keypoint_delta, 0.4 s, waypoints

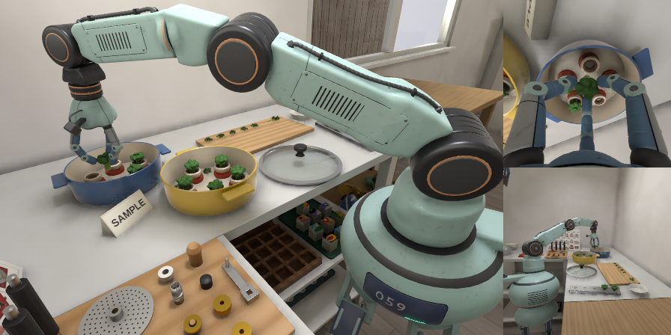R -371 281 595, -10 99 8, -89 -13 44, 35, tips 0 -26 146, 22 13 146, -22 12 147. Base. Camera 395, -2 48 88, 100 4 0

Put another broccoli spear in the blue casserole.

R488502494484498508510500494t500505498i493496497m507496498 B500500500
